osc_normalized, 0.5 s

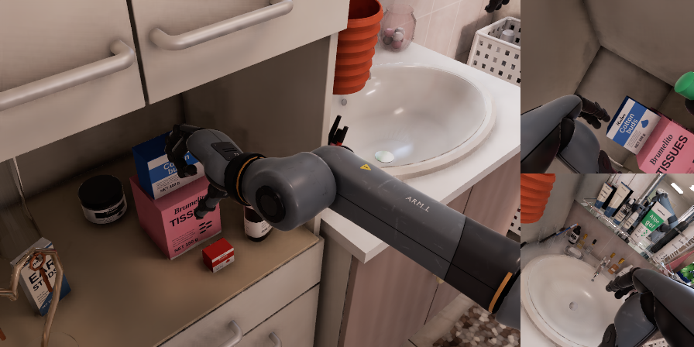R 475 54 338, 0 0 -100, 100 0 0, 96, tips 17 -13 122, 29 106 124, 6 107 125, -18 107 121. L 614 654 205, 57 30 -77, -82 19 -54, 86, tips 16 5 124, 28 -98 125, 6 -98 125, -13 -40 66. Camera 112 918 681, 60 -47 -64, -62 -78 -1

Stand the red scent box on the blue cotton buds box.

[0.000, -0.002, 0.000, 0.000, 0.000, -0.001, -1.00, 0.000, 0.000, 0.000, 0.000, 0.000, 0.000, 0.000, 0.000, 0.000, 0.000, 0.000, 0.000, -0.030, 0.000, 0.002, -0.014, -0.007, -0.006, -0.81, 0.000, 0.000, 0.000, 0.000, 0.000, 0.000, 0.000, 0.000, 0.000, 0.000, 0.000, 0.000]
